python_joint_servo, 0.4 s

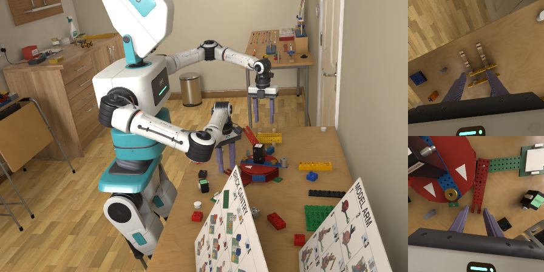R joints 68 11 -87 99 -111 92 136, 366 20 820, -1 0 -100, -75 -66 1, 45. L joints 97 52 -106 86 -85 80 109, 513 326 897, 0 0 -100, 97 -25 0, 61. Torso joints 364. Base. Camera 588 -1322 1607, -20 88 -42, 98 17 -10
right.servo_j([1.183, 0.186, -1.512, 1.726, -1.935, 1.611, 2.375])
right.gripper.move(0.045)
left.servo_j([1.685, 0.907, -1.841, 1.509, -1.486, 1.394, 1.901])
left.gripper.move(0.061)
torso.move(0.364)
base.move(0.000, 0.000, 0.000)

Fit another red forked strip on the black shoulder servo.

right.servo_j([1.173, 0.187, -1.522, 1.718, -1.949, 1.597, 2.370])
right.gripper.move(0.039)
